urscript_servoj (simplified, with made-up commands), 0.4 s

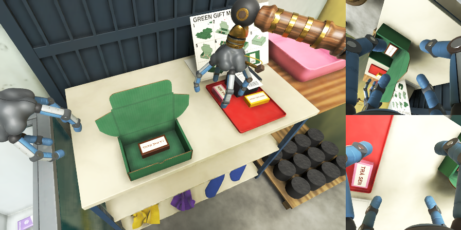R joints 48 71 -82 81 82 -93 -28, 752 -300 966, -8 19 -98, 53 84 12, 152, tips 0 -86 179, 86 0 179, 0 85 179, -86 0 179. L joints 42 73 -73 68 95 -95 -88, 794 255 1047, -13 -45 -88, 36 81 -46, 90, tips 0 55 179, 55 0 179, 0 -55 179, -55 0 179. Torso joints 394. Base. Camera 362 152 1530, 53 -32 -78, -53 -85 0
right: servoj([0.8411, 1.2353, -1.4315, 1.4097, 1.4228, -1.6168, -0.4805])
right: rq_move(57)
right: set_thumb([0.000, -0.086, 0.179])
right: set_index([0.086, 0.000, 0.179])
right: set_middle([0.000, 0.085, 0.179])
right: set_ring([-0.086, 0.000, 0.179])
left: servoj([0.7308, 1.2758, -1.2716, 1.1881, 1.6653, -1.6510, -1.5333])
left: rq_move(138)
left: set_thumb([0.000, 0.055, 0.179])
left: set_index([0.055, 0.000, 0.179])
left: set_middle([0.000, -0.055, 0.179])
left: set_ring([-0.055, 0.000, 0.179])
set_torso([0.394])
set_base([0.000, 0.000, 0.0000])

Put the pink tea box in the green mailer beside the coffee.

right: servoj([0.7858, 1.2541, -1.3729, 1.1967, 1.3824, -1.5256, -0.2815])
right: set_middle([0.000, 0.086, 0.179])
left: servoj([0.7314, 1.2762, -1.2711, 1.1893, 1.6661, -1.6518, -1.5327])
left: set_middle([-0.001, -0.055, 0.179])
